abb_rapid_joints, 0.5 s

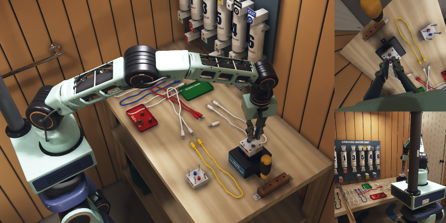R joints 41 57 22 57 -14 70 -91, 596 -311 1017, 3 9 -100, -92 38 1, 13. Torso joints 444. Base. Camera -32 -977 2037, 31 64 -70, 86 -50 -9
MoveAbsJ [41.4,56.6,22.0,57.3,-13.6,69.7,-91.2], vmax, fine, tool0;
g_MoveTo 13.0;
Set_torso [443.7];
Set_base [0.0,0.0,0.0];

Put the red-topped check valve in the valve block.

MoveAbsJ [41.6,57.3,21.7,58.2,-14.2,67.6,-91.8], vmax, fine, tool0;
g_MoveTo 0.1;
Set_base [0.0,-0.1,0.0];
